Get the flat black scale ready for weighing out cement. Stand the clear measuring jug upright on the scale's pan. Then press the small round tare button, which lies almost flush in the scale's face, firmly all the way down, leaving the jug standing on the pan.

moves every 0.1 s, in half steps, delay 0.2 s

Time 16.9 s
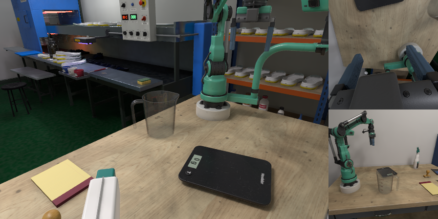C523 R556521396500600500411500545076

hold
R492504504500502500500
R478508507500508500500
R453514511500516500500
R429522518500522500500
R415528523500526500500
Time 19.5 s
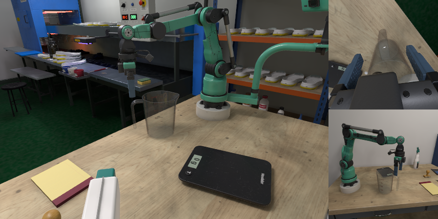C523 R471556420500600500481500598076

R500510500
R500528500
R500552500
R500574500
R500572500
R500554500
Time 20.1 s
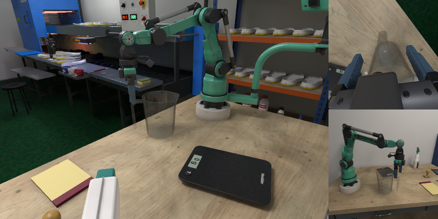C523 R471565420500600500481500598076

R500530500
hold
hold
R500500500500500500460
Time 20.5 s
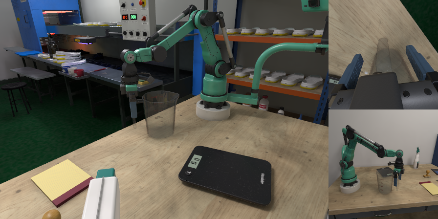C523 R471575420500600500481500598076

R500500500500500500460
R500500500500500500460
R500500500500500500460
R500500500500500500460
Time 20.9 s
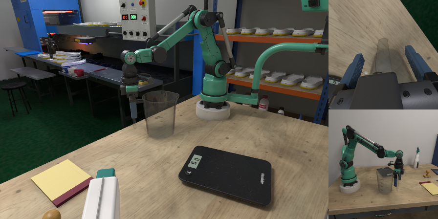C523 R471575420500600500481500598050

hold
hold
hold
hold
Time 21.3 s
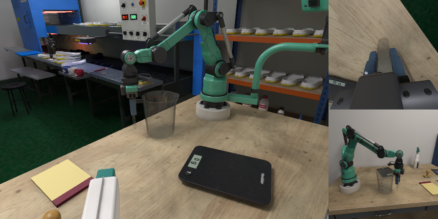C523 R471575420500600500481500598022

R500490500
R500474500
R508456494500508498500
R523438483500522498500
R542448468500530500500
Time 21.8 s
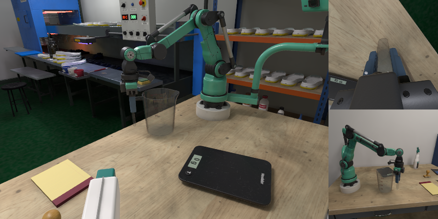C523 R472570419500600500483500599022

R563474455500534500500
R573492448500534500500
R577498446500534498500
R579500444500536498500
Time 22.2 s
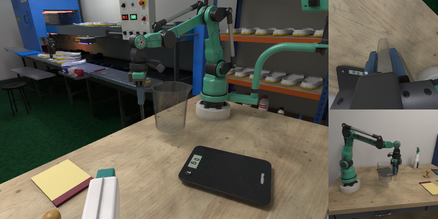C523 R484563410499600500507500600022

R577500444500536498500
R577500444498534498500
R577500444498534498500
R577500444500536498500
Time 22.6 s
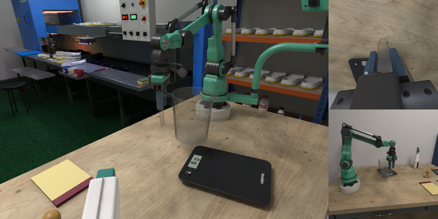C523 R500563398500600500533500594022

R577500444500536498500
R575502446500534500500
R575504446500534500500
R561510455498526498500
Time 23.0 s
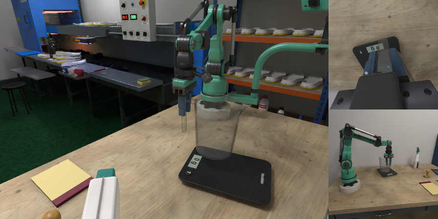C523 R517563386499600500557500582022

R540516470498516498500
R521514483
R508504494500502498500
hold
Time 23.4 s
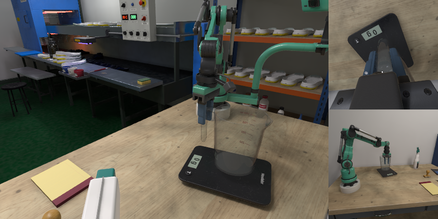C523 R526566379500600500568500574022

hold
R498502500498500500500
R500512500
R500522500
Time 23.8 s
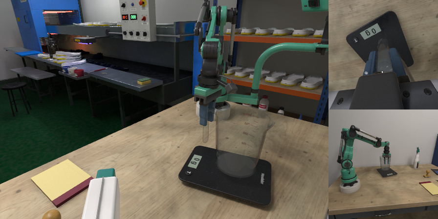C523 R526566379500600500568500573022

R500522500
R500516502
R500508500
R500502500
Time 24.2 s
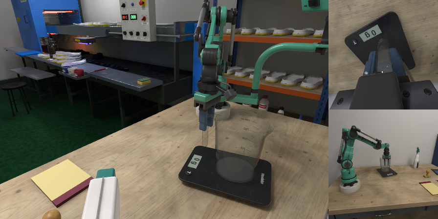C523 R527570379500600500568500573022

hold
hold
R500500500500500500524
hold
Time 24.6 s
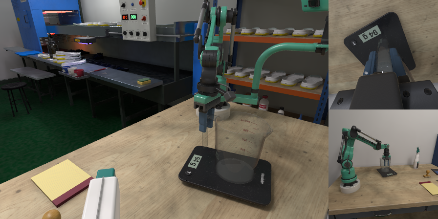C523 R527571379500600500568500573022

hold
hold
hold
hold
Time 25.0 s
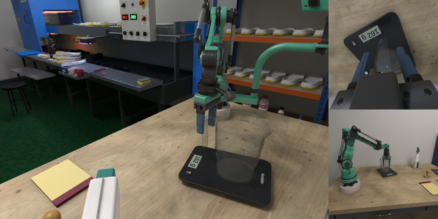C523 R526571379500600500568500573046

R500498500
R500486500
R500472500
R500448498
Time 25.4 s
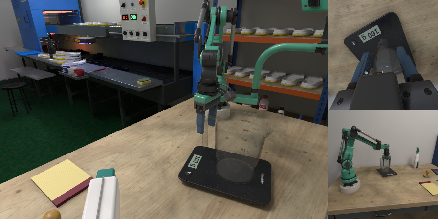C523 R526569379500600500568500573046

R494432492
R478442471
R461462448
R451480437
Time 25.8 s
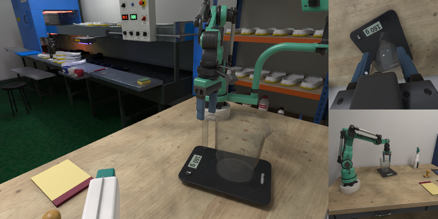C523 R524557376500600500568500573046

R451494437
R461502452
R476502469
R489500485
